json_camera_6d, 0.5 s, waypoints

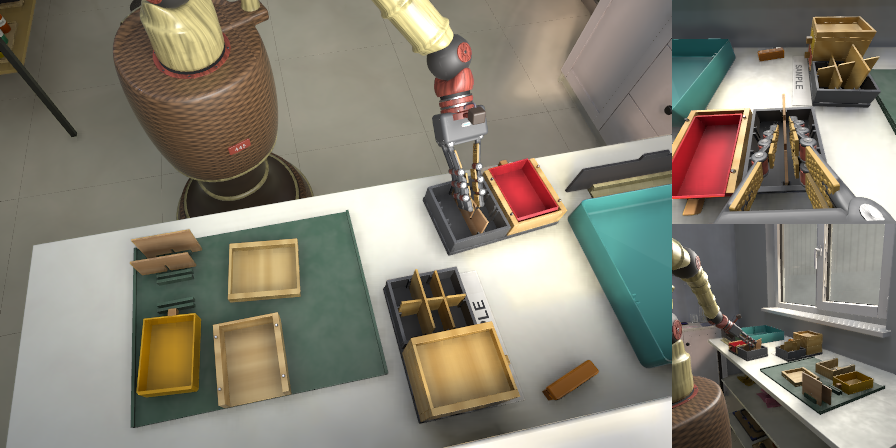R 274 -51 898, 22 95 22, -96 26 -13, 17. Camera 853, -1 -47 -88
{"arm": {"position": [0.274, -0.051, 0.898], "rotation": [0.181, 0.186, -0.966, -0.958, 0.256, -0.130], "gripper": 0.017}}

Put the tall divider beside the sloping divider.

{"arm": {"position": [0.273, -0.069, 0.873], "rotation": [0.181, 0.188, -0.965, -0.958, 0.255, -0.130], "gripper": 0.017}}
